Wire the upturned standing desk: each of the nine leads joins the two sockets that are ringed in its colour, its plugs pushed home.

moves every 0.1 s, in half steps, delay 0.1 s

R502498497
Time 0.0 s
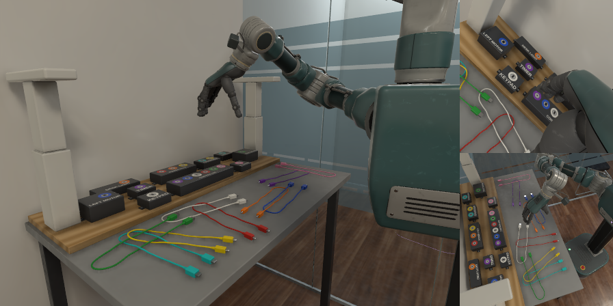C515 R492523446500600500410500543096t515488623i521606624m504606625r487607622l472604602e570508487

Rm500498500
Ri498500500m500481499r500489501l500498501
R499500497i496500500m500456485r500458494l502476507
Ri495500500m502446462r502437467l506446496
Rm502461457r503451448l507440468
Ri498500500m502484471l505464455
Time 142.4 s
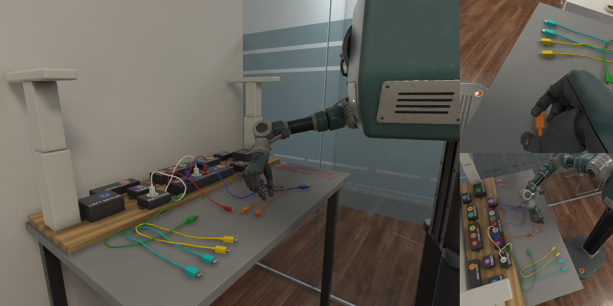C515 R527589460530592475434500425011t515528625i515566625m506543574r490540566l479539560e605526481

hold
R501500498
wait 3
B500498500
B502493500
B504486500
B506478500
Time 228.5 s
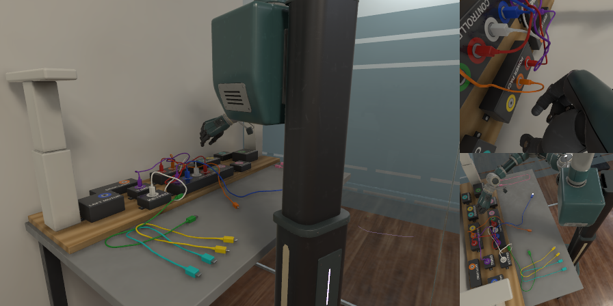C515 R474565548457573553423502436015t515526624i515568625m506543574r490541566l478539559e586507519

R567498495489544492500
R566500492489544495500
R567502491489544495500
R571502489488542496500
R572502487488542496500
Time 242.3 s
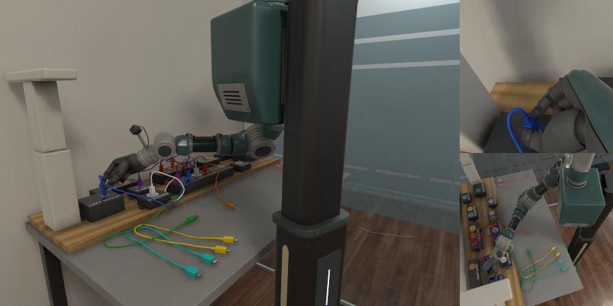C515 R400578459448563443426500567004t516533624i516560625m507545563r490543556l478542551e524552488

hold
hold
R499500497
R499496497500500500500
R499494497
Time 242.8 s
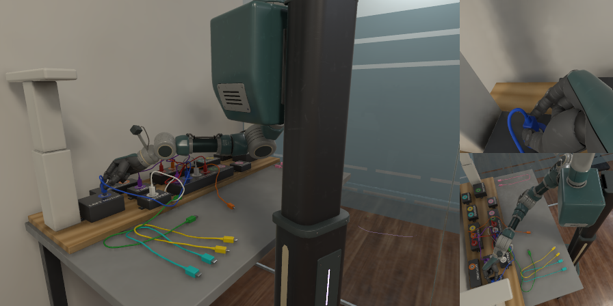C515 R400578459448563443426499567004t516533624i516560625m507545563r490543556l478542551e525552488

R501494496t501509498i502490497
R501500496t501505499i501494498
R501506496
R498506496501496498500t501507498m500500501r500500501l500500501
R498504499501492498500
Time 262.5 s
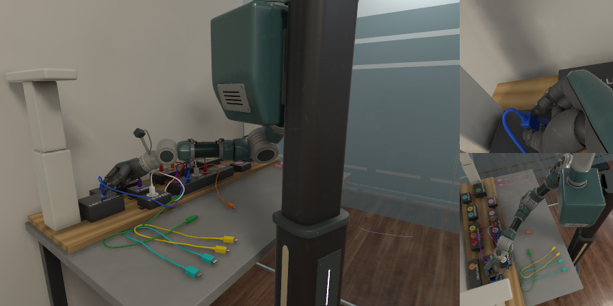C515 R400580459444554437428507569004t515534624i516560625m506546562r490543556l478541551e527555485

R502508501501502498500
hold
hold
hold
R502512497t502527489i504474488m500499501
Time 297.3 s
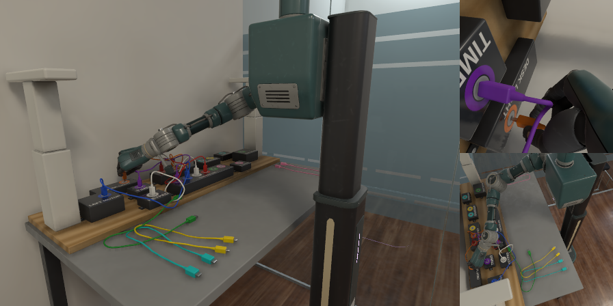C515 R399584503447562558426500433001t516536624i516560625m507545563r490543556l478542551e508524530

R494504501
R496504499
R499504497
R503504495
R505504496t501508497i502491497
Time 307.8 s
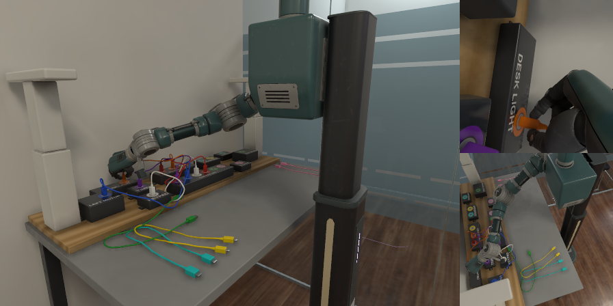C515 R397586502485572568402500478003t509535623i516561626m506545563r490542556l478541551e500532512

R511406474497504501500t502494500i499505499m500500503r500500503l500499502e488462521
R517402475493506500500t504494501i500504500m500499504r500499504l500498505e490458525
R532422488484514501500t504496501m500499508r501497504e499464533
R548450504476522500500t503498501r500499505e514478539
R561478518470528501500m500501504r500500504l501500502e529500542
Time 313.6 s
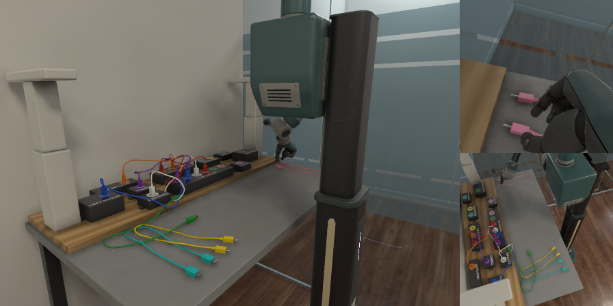C515 R558593585474592530577501564011t515528624i515566626m507543574r490540566l478539559e614497544

R503514499512494511500e525532474
R504514501514494512500e531538466
R506522499519492515500e543560445
R508530496522490520500e553580420
R509530497517494514500e537574429
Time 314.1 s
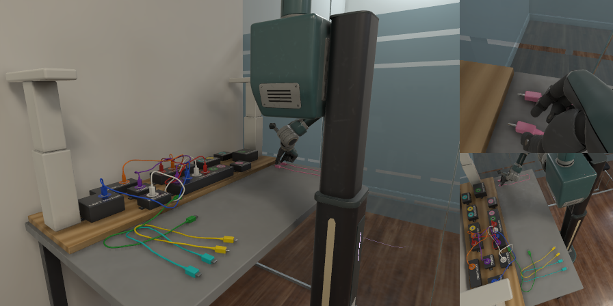C515 R558597586460583540572501570011t515528624i515566626m507543574r490540566l478539559e621507536

R505526496e516550455
R497516498e504526481
hold
hold
hold
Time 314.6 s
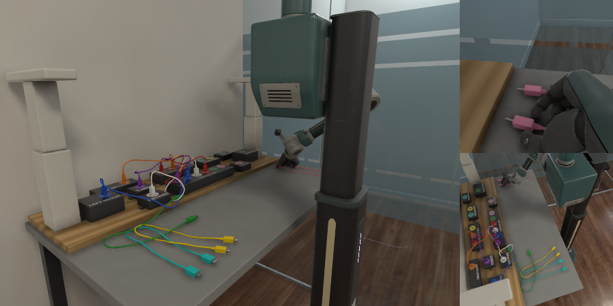C515 R558602586454576545570500572010t516529624i515566626m507543574r490540566l478539559e626518526

R497502501t498498500
R496500502e501512491
hold
R497500498500500500500t498499501
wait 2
R498502499t499502500i500496500
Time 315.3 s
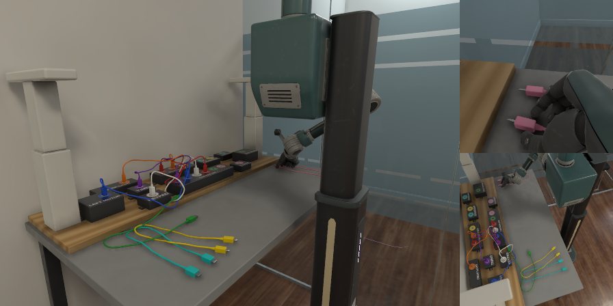C515 R558602586454576545570500572010t515529625i515566626m507543574r490540566l478539559e626519525

Rt499506500i500494500
Ri500494500
Rt499506500i500494500
Rt499506500i501494500
Rt499504499i501496499
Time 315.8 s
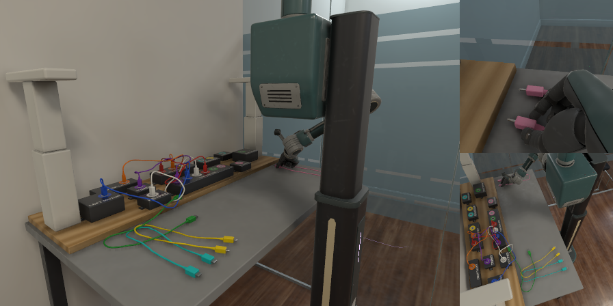C515 R558602586453576545570500572002t516534625i516559626m507543574r490540566l478539559e626519525

Rt499509497i501492497m500500498r500500499l501500499
Rt500514495i502487495m500500497r500500497l501500497
R499498497t500515494i502486494m500500497
R499486497t500516495i503485495m500500497r500500497l501500497e507498493
R497468498t500513496i502487496m500500497r500500497e516494484
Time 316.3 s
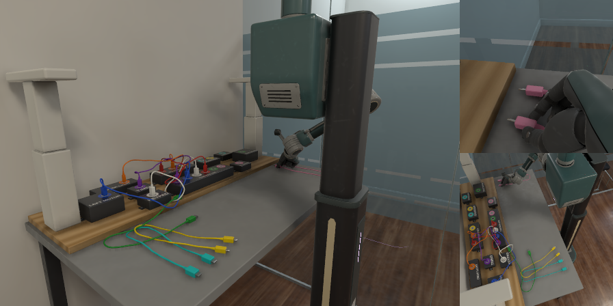C515 R558601586454576545570500572000t516535625i516558626m507543571r490540563l479539556e626519525

R493448495498498499500t500509497i501491497m500500497l500500498e519490479
R487436491499494497500t500507498i501492498m500500497r500500497l500500498e520492475
R469446481497488493500m500500497l500501498e514506476
R451462473495480489500t501508498r500501498e503520482
R432470465495472487500i501492497m500501498e492528490
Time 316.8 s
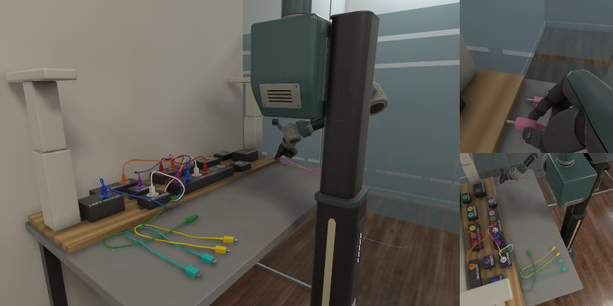C515 R555590584454578542566500575001t515535625i516558626m507544567r490540559l479540553e630518519

R422472458494468484500e484514513
R419472456496466485500e477494537
R420472457496464485500e472482551
R423474456499464484500t501509497r499501500e470484550
R426476456499464484500e468492543
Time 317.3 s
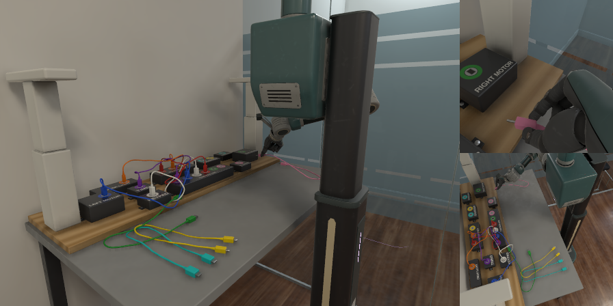C515 R534582572456587524539495592002t516534625i516558626m507545565r490541558l479540553e626521524

R430476456501464484500e468498536
R432476458503464485500t501509498
R435478457503464485500t501508498r500501499
R439480458506464485500
R444480458507464486500
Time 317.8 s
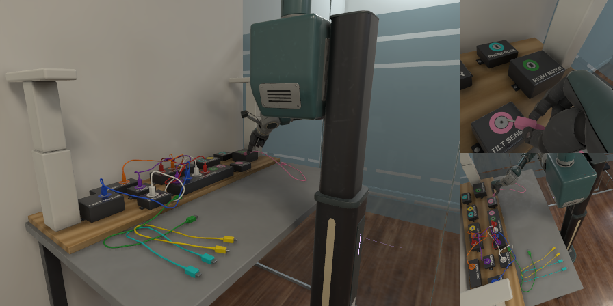C515 R517576561463592513507489599002t516535625i516558626m507545565r490542558l479541553e617523533

R445480460507464486500
R449480462509464484500
R453482462511466484500
R456482465513466485500
R460484467513466485500
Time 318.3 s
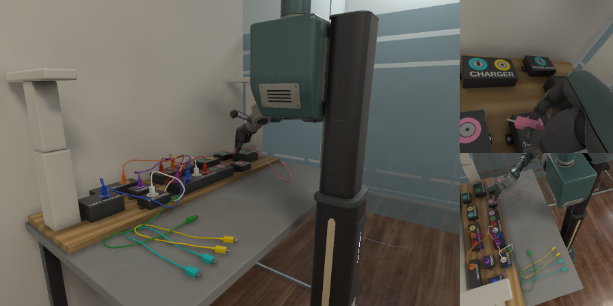C515 R504572552473596511473482595002t516535625i516558626m507545565r490542558l479541553e607530536

R463484469513466485500
R466486469514468483500
R469486471516468484500
R471486472517468485500
R476488476517468485500
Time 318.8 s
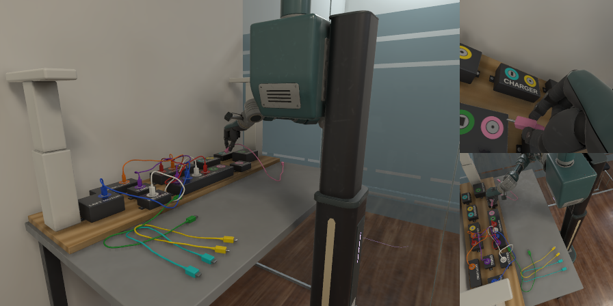C515 R496568545483597518444476579002t516535625i516558626m507545565r490542558l479541553e599534538

R476490478519470484500e477496516
R479490481520470482500
R481492482521472483500
R484492484521472483500
R486494488521472483500
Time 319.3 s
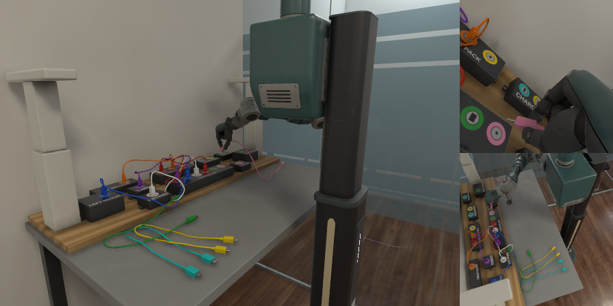C515 R490566541491594532422474556002t516535625i516558626m507545565r490542558l479541553e592535541

R487494491521472483500
R489496492523472482500
R492496494524474483500
R493498495524474483500
R497498498525476481500
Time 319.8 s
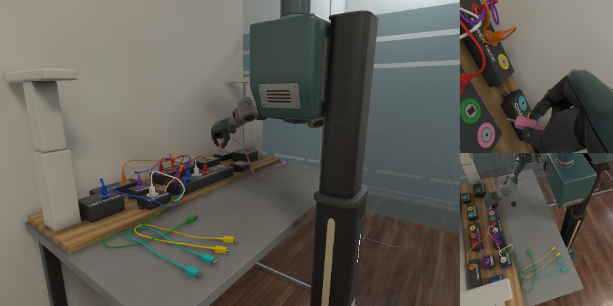C515 R488565540496588547408478532002t516535625i516558626m507545565r490542558l479541553e588534543

R497500501525476481500
R498500503527478482500
R498502506527478482500
R501504506525480481500
R503508507524482483500
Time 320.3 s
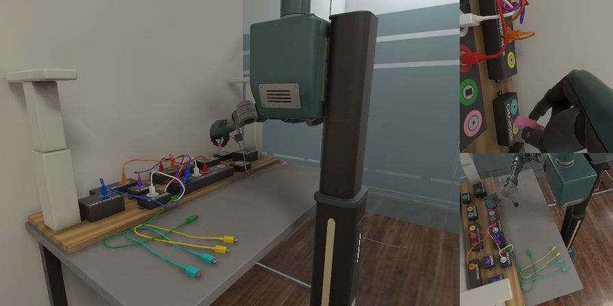C515 R487564542497573568401491506002t516535625i516558626m507545565r490542558l479541553e586532545

R504526505519486487500
R502544504511490491500
R502548501506496495500
R501540498e503506495
R501522496
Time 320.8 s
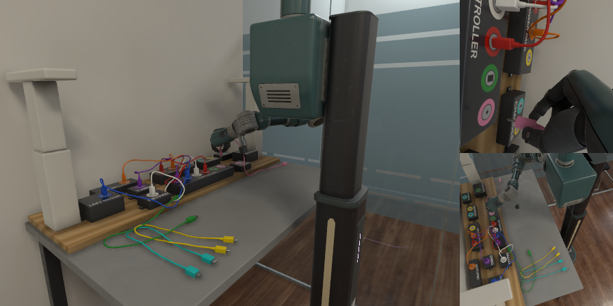C515 R488573544498565576400500497002t516535625i516558626m507545565r490542558l479541553e587533544

hold
Rt502508498m500500501
hold
R501500496
R502510490504500505500
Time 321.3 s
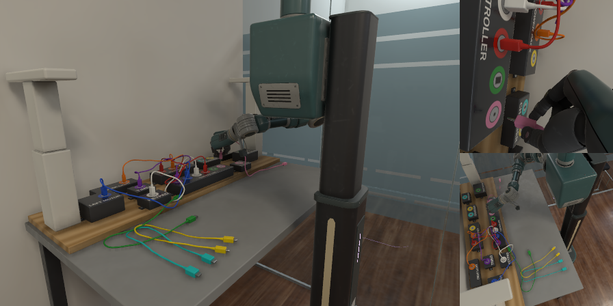C515 R488575544498565576400500497002t517535625i516558626m507545566r490542558l479541553e586534544

R504520483507500507500
R505522486507500505500
R502516494
R498510499
R496506502
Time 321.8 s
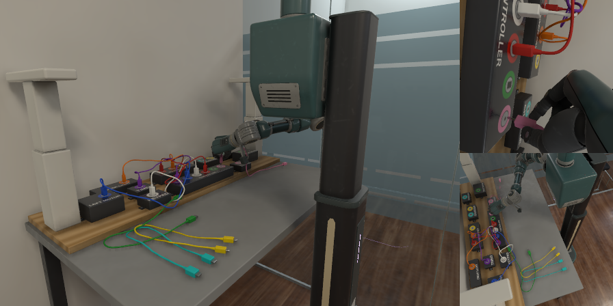C515 R488579542496562578400497497002t517535625i516558626m507545566r490542558l479541553e587536542

R498504503
R497504505t499508498
R498502503
R498504503
R500504500t501510497i501491497m500500499
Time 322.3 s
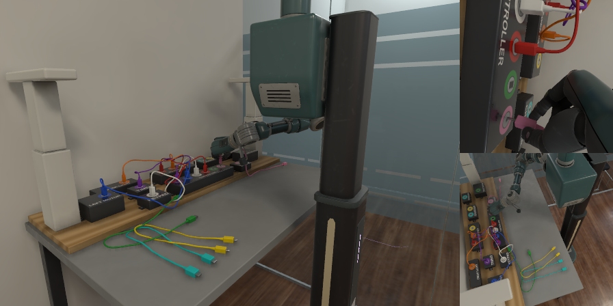C515 R487580544495562578400497497002t516535625i516558626m507545566r490542558l479541553e587537542

R502506497t502511497i502489497m500500498l500501499
R505506493t502512496i502488496r500500499
R505508493t502513496i502486496m500500498r500500498l500501499
Rt503514495i503485494
Rt503515495i503484494r500501499l500500499
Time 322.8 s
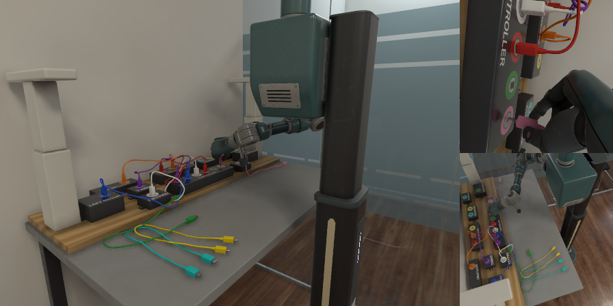C515 R487580543495562579400496497001t515536625i516558626m507545564r490542557l478542552e587537541

hold
hold
R501500498500500500500
R499494497
R503492495
R507492493t502513496i502487495
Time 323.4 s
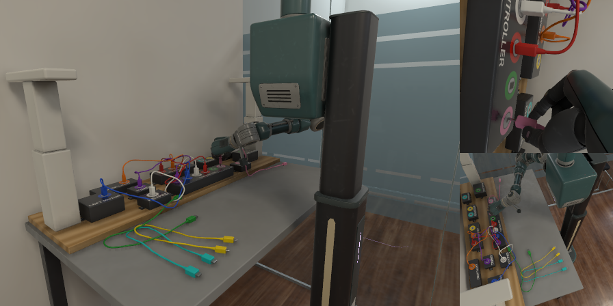C515 R487580543495562579400496497001t517536625i516558626m507545563r490543556l478542551e587537541

R506496495t501508498i501491497
R501502498t501507498i501492498r500500501l501500501
R498504503m500500501r500499501
R497504505t500508498m500500502r500499501l501500502
R497502505r500499501
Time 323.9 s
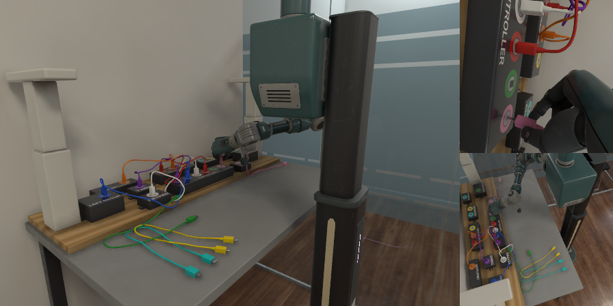C515 R488580543495562579400496497002t517535625i516558626m507545563r490543557l478542551e588536542

R499504502
hold
R502506494t502508498i501491497
R503506495t502510497i501489496
R503508495t503511497i502488496m500500499r500501499l500500499
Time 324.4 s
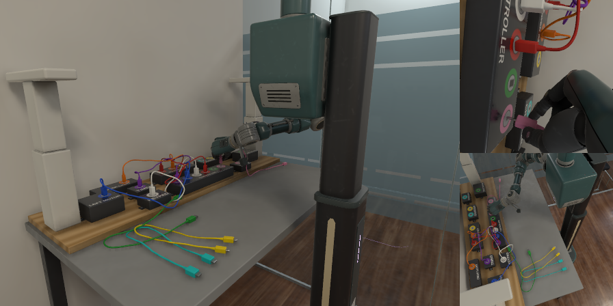C515 R487580544495561579400496497002t516535625i516558626m507545565r490542558l479541553e588537542

Rt503513496i502487496m500500498
R502506497t503514495i502486495r499501498l500500499
R502506497499500497500t504515495i503484494l500500499
hold
R502506497
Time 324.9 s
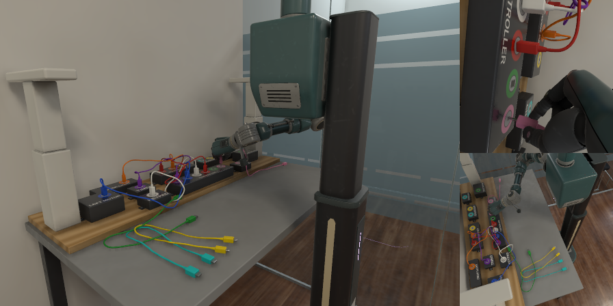C515 R488580544495561579400496497001t516536625i516558626m507545563r490543556l478542552e588537541

hold
hold
R501502498500500500500
R498498499
R498494499
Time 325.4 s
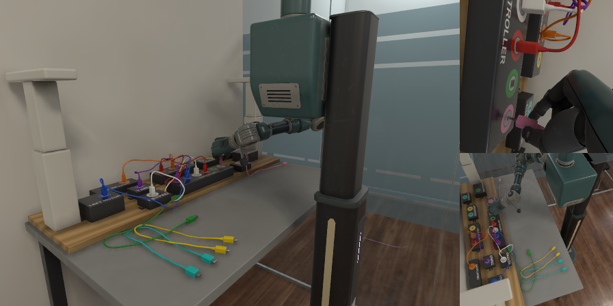C515 R488580544495561579400496497001t516535625i516558626m507545563r489543556l478542551e588537541

R499490497
R501480496t501511497i501489496
R499474494t500507498i501492498
R499480494m500500501r500500501l501500501
hold
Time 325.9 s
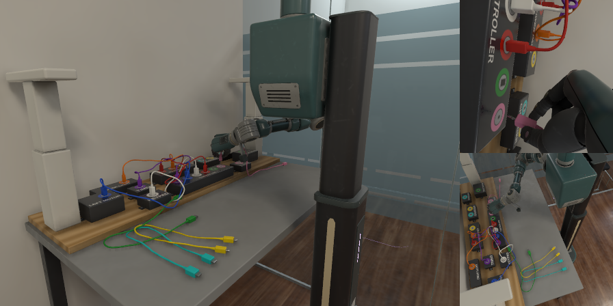C515 R487576544495561579400496497002t518535625i516558626m507545563r489543556l478542551e587536542

Ri501492497m500500502r500499502
hold
hold
hold
hold
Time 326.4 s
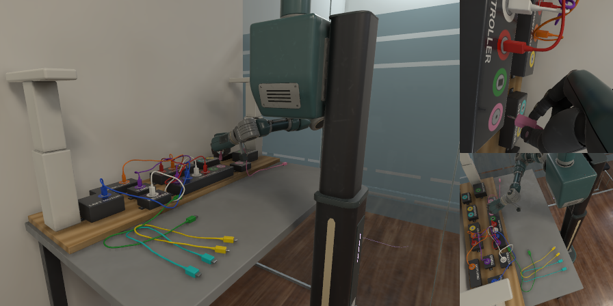C515 R487576543495561579400497497002t518535625i516558626m507545565r490542558l479541552e587536542

R501502498
hold
R499500497t499508498l500499501
hold
hold
hold
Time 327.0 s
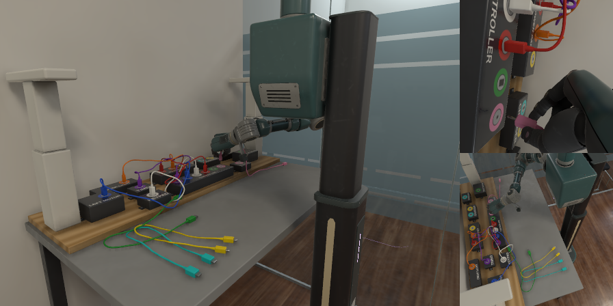C515 R487576543495561579400497497002t517535625i516558626m507545565r490542558l478541553e587536542

R502504494509500497500
R504508491521500495500
R505510489526500494500e485520490
R503510492525502493500
R502508494515500496500
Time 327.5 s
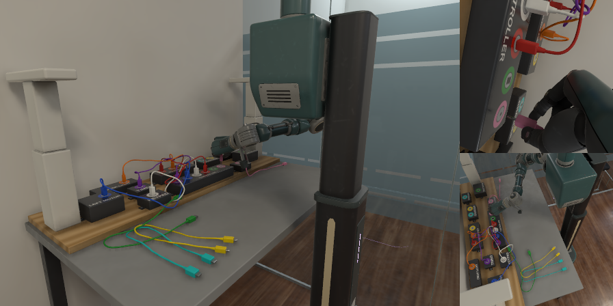C515 R488578543497550586400501497002t517535625i516558626m507545565r490542558l478541553e586539541

R501508496
R501506498
R500506500
R498506499
R497504501
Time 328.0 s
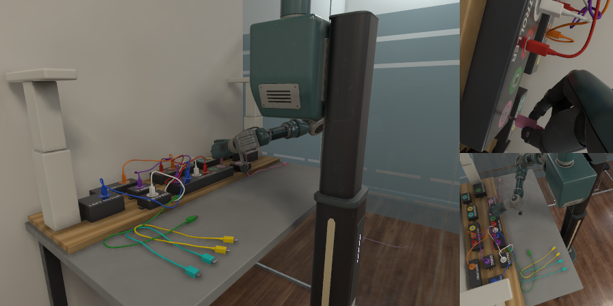C515 R488580543498547588400502497002t517535625i516558626m507545565r490542558l478541553e584541539

R498504503
R497504505
R497504505
R498502503
R500504500t501509497i502490497
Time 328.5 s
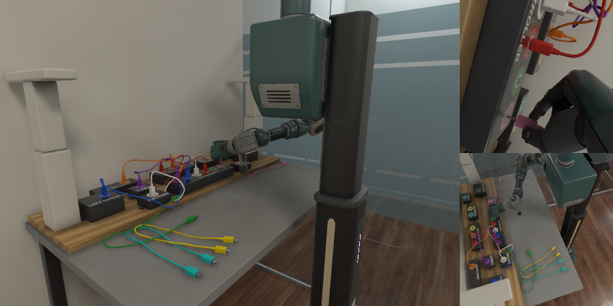C515 R487581544498547588400502497002t516535625i516558626m507545565r490542558l478541553e584541539

R502504497t501511497i502489497m500500499r500501499l501501499
R505506493t502512496i502488496r500501498
Rt501507498i501491497l500501499
Rt500508498
R502502497t500509497i501489496
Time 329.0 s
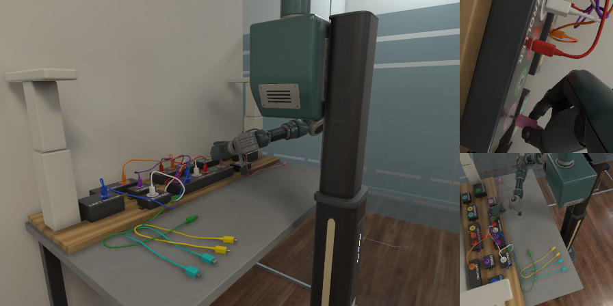C515 R488582544498547588400502497002t516535625i516558626m507545564r490543557l478542552e584541539

Rt501511496i502488496m499500499
Rt501513496i502487496l501500499
Rt501514496i502486495m500500499
Rt501515495i503485494
R501502498t502520493i504480492
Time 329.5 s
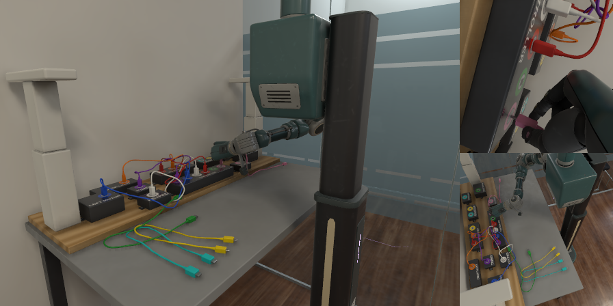C515 R488582544498547588400502497001t516535625i516558626m506545564r490543556l478542551e584541539

R503508499501496498500t503531486i506470484l500500501
R506514499501488498500t504537482i506464479
R508518498500478500500t504536481i506463478
R511516498498472499500i507464479l500500499
R512518501499464497500t506536481
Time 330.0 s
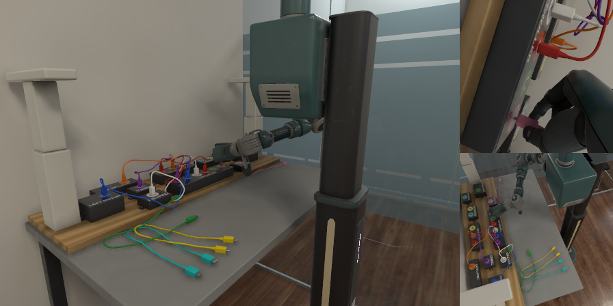C515 R488583544491546588401501489000t515536624i516557626m507545563r490543557l478542552e587539540

R512518504499460497500
R514518505499458497500
R513514506498462499500
R509512504498478496500
R506512502498492496500
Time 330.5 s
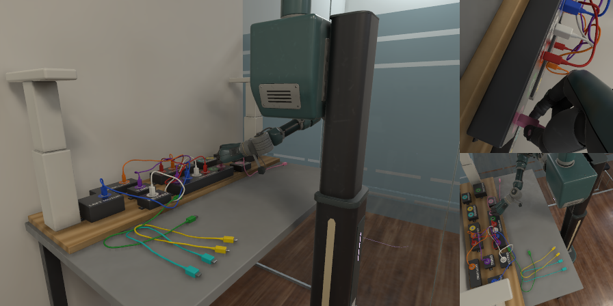C515 R489584544460545580411501455000t515538624i516559626m507545563r490543556l478542551e597526545

Rt506533483m500500499r500501499
hold
hold
R503508499t504524490i505471487
R501506498t501507498i501491498
R501502498t500499500i500501500
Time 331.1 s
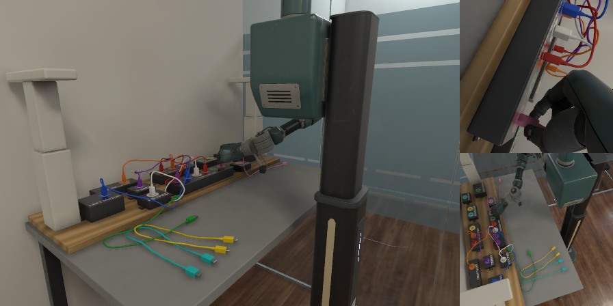C515 R489584544459546579411501454000t515538624i516560626m507545562r490543556l478542551e598524545

R499496497t500499500i500501500
R503484492t501498499i500501499
R507470483i500501499
R513446468t500494500i499505499m500500502r500499502l500499501
R518432457500498500500t499493501m500499507r500498505l501499504
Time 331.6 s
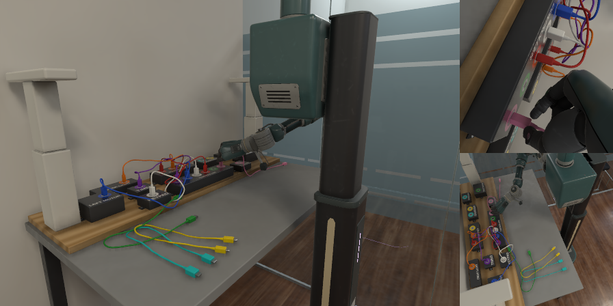C515 R490581542460547579411502454004t516535623i515563626m507545562r490543556l478542551e599523546

R515442461495492497500i500502500m500499505r500499504l501498506
R506464470490486493500m499499507r500497504l500500504
R496484478485478490500m499500505r500498504l500500503
R494498481482472487500t500499500m500500505
R497504483479470485500r500500502l500500502
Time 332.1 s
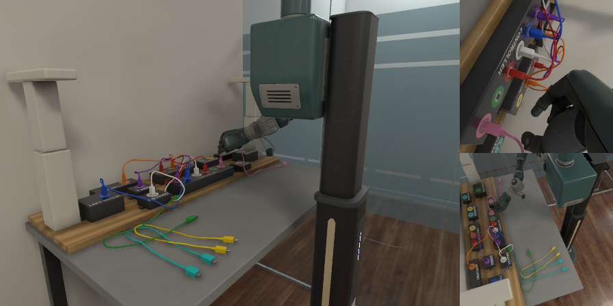C515 R492571533454555569418503443011t515529624i515566626m506543572r490540563l478540557e602514548

R501504484480470484500r500500502
R509502484483472483500l501500501
R513502485483472483500r500500502
R514502488484476484500l501499501
R513502492488480486500r500501501
